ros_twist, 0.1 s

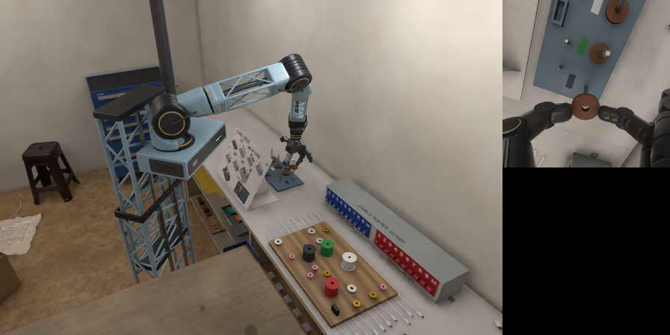R 391 622 111, -1 -1 -100, 44 90 -1, 34, tips 0 -31 158, 30 116 164, 0 26 160, -30 110 168. Base. Camera 758 -1016 1156, -30 79 -53, 94 34 -2

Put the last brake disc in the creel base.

twist: {linear: {x: 0.001, y: -0.004, z: -0.077}, angular: {x: 0.00, y: 0.00, z: 0.00}}
gripper: {position: 0.020}
thumb: {thumb_x: 0.000, thumb_y: 0.000, thumb_z: 0.000}
index: {index_x: 0.000, index_y: 0.000, index_z: 0.000}
middle: {middle_x: 0.000, middle_y: 0.000, middle_z: 0.000}
ring: {ring_x: 0.000, ring_y: 0.000, ring_z: 0.000}
cmd_vel: {linear: {x: 0.000, y: 0.000}, angular: {z: 0.00}}
